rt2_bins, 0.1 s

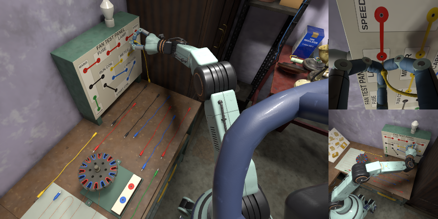R 645 -440 365, 99 6 -10, -12 50 -86, 6, tips 0 -10 130, 11 3 133, -11 3 133. Base. Camera 140 236 852, 26 -58 -77, -88 -46 5

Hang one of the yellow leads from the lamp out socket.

0 129 128 128 129 127 127 255 128 128 128 128 128 128 128 128 128 128 128 128
